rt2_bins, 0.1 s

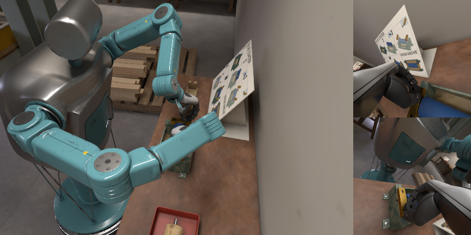R 506 -93 115, 1 -1 -100, -73 69 -2, 22, tips 15 29 123, 24 66 125, 6 66 124. L 505 83 115, -1 0 -100, -60 -80 1, 21, tips 15 -30 123, 24 -66 125, 6 -66 124. Base. Camera 581 -613 767, -13 72 -68, 98 19 2

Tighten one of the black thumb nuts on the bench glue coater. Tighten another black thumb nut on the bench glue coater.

0 128 128 128 128 128 86 238 128 130 128 128 127 128 128 127 128 128 128 128 128 128 86 240 128 128 128 128 128 128 128 128 128 128 128 128
